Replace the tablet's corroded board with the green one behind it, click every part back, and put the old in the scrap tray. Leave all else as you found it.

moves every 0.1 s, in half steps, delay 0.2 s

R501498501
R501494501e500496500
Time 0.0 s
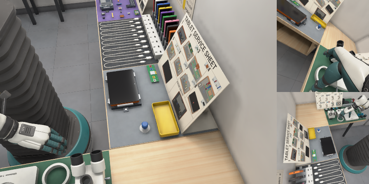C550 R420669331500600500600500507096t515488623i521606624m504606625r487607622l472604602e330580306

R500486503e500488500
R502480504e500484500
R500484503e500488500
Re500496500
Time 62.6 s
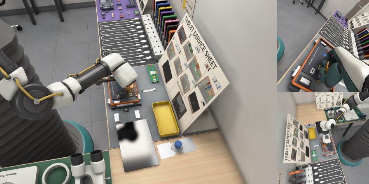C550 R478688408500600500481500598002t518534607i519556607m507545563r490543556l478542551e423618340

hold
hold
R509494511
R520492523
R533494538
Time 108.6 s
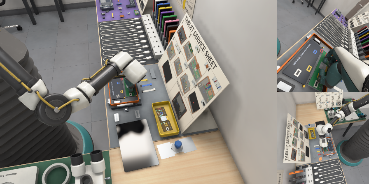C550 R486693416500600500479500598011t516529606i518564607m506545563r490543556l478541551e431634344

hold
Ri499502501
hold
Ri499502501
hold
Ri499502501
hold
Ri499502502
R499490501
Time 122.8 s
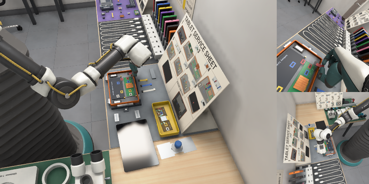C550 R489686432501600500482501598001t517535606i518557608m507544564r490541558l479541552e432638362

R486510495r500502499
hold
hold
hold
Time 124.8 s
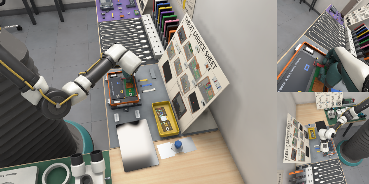C550 R483692429500600500490500599005t518533606i518561608m507544572r490541563l479539557e427641355

R501478499r500500502
R512470492500498500500m500500501r500499501
R529470483500496500500r500499501
R545478473500494500500t500499500i499501500
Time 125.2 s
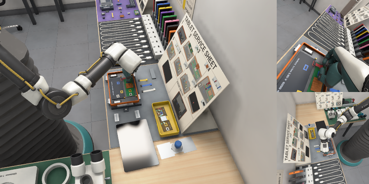C550 R484690429500600500490500599004t518533606i518561608m507543574r490541565l478539559e427640355

R555488468500492500500
R553500470500492500500
R544510475500492500500t500499500
R527518481
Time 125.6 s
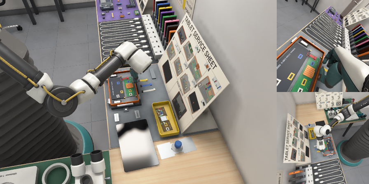C550 R493687424500600500485500599005t518532606i518562608m507543574r490540566l478539559e434635353

R511522491499498499500
R501518499
hold
hold
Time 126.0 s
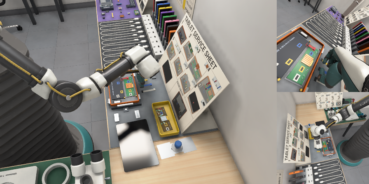C550 R499691420500600500482500598006t518532606i518562608m507543574r490540566l478539559e438633357

hold
hold
R500510500500496500500
R504522501500494500500
R504526501500494500500
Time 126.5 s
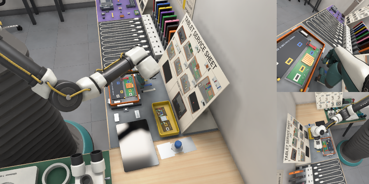C550 R499692420500600500482500598006t518532606i518562608m507543574r490540566l478539559e438633358

R501522501
hold
R497502500500498500500
hold
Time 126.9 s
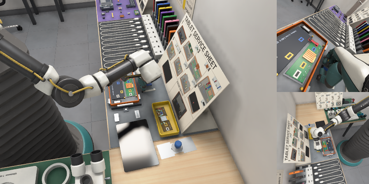C550 R500697421500600500479500598006t518532606i518562608m507543574r490540566l478539559e439634362

Rt500505500i501495500
hold
Ri501495500
Ri500495500
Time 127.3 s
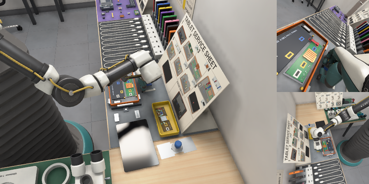C550 R500697421500600500478500598003t518533606i518560608m507543574r490540566l478539559e439634363

Rt500499499i500498499
Rt500501498i500496498m500500497r500500498l501500498
R499496499t501503497i501496497r500500497
R497492500t501505498i501495498m500500497l501500497
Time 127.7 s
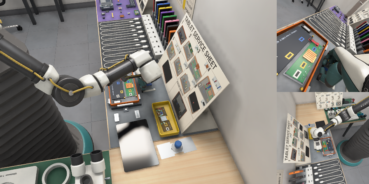C550 R500697421500600500478500598001t517534607i518557608m507543574r490540566l478539559e439634363

R497482500m500500497r500500497
R497472500m500500497r500500497l500500498
R493460499m500500497l500500498
R482450500500502500500m500500497r500500497l500500498
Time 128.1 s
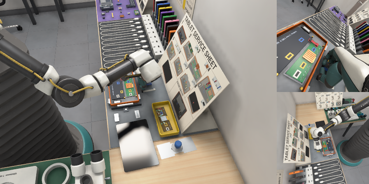C550 R500696421500600500478500598001t518534606i519557608m507543570r490540562l479539556e439634362

R459452501
R432466501500502500500m500500497r500501497l500501498
R414482504500504500500
R408490504m500500497r500501498l500501498
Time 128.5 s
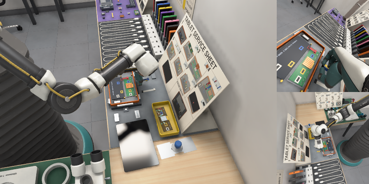C550 R495687421500600500479500598001t518534607i519557608m507543567r490540559l479540554e438633355

R417494504
R431500503501502501500m500501498r500501499l500501499
R451504504
R468510503
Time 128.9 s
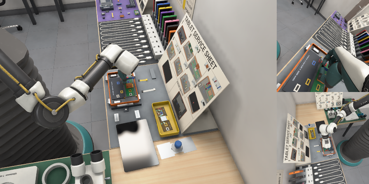C550 R477686421501600500481500598001t518534607i519557608m507543564r490541557l478541552e429635343

R483510501m500501499r499501499l500501499
hold
hold
R499498501
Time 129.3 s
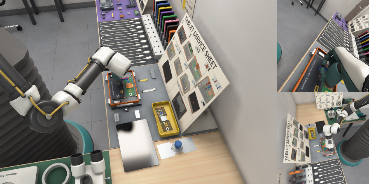C550 R472688421500600500482500598002t518534607i519557608m507545563r490542556l478542551e425637340

hold
R499500501
R500506503500504500500
R502514504499506499500
R504518504499506499500
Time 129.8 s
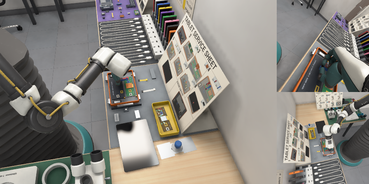C550 R472688421500600500482500598002t518534607i519557608m507545562r490542556l478542551e424637340

R504514504500504500500t500504498i500497498r500501500
R501508501t500501499i500499499r500501500
Rt500499500i500501500r500499500
Rt500496500i500503500r500499500
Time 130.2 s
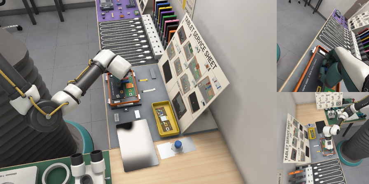C550 R473692422500600500485500599002t518534607i518557608m507545562r490543556l478542551e423639343

Rt500496501i500503500
Rt500499500i500504500m500500501l500500501
hold
hold
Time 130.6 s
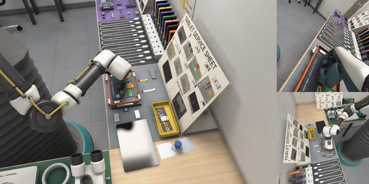C550 R473692422500600500485500599007t518531607i518559608m507545562r490542556l478542551e423639343

R503482503m500499505r500500503l501498502
R510468506m500498507r500499504l500499503
R535466512m500498508r500499507l501498505
R556476518500498500500i499501500m500500506l500499502
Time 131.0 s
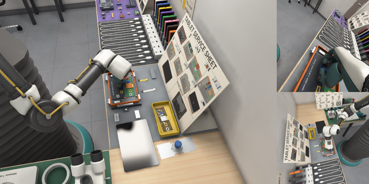C550 R473690422500600500485500599006t518532606i519561608m507544565r490542558l478541552e423639342

R575484524500496500500m499500504r500499504l501498504
R582490528500496500500r500500502
R575502524500496500500m500500502r500500502l501499503
R561512519r500500502
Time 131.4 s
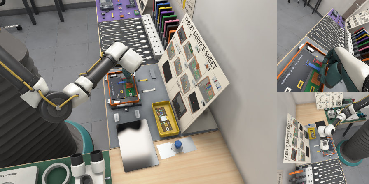C550 R486686426500600500484500599006t518532606i518562608m506543573r490540564l478539557e430637350

R535520512l500500501
R514522505
R503516500
hold
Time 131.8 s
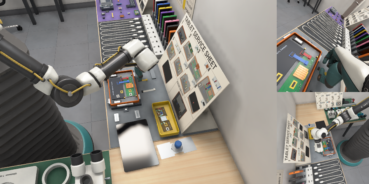C550 R497690429499600500482500598006t518532606i518563608m507543574r490540566l479539559e437635364

hold
R497496500
hold
R497504500499502499500
R497516503499508499500
R497526503500510500500
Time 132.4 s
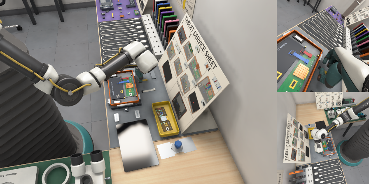C550 R497692429500600500482500598006t518532606i518563608m507543574r490540566l478539559e437636365

R497524503500510500500
R499516501500508500500
R497506500
hold
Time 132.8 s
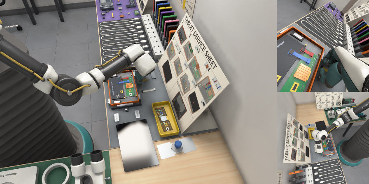C550 R497696430500600500488500599006t518532606i518563608m507543574r490540566l478539559e435637366

R497498500500500497500
Rt500505500i501495500
hold
hold
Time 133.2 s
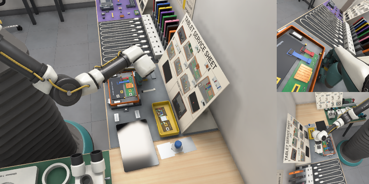C550 R497698430500600500490500599006t518532606i518562608m507543574r490540566l478539559e434638367

Ri500495500
Rt500498499i500499499
Rt500501498i500497498m500500497r500500498l501501499
Rt501503497i501496497r500500497l501501497
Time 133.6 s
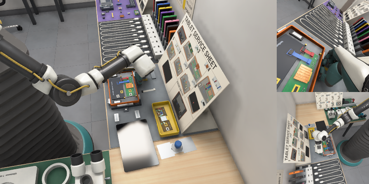C550 R497697430501600500490500599000t517536607i518559608m507543574r490540566l478539559e434638366

Rm500500497
R499494499i501496499m500500497r500500497
R499490499m500500497r500500497l500500498
R497482500m500500497l500500498
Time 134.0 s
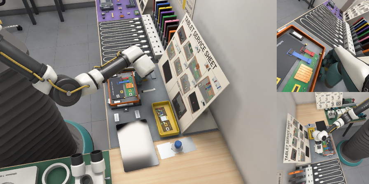C550 R497698430501600500490500599001t518535606i519558607m507543572r490540563l479540557e434638366

R497472500t500505498i500495498m500500497r500500497l500501498
R493458496
R487448488500498500500m500500497r500501497l500501498
R471452469500496500500
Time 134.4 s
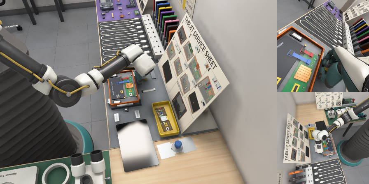C550 R497695430501600500490500599001t518534606i519557608m507544568r490540560l479540554e435637365

R450468448501494501500m500500497r500501498l500501498
R438484434501492501500
R432490432
R438494440500494503500m500501499r500501499l500500499
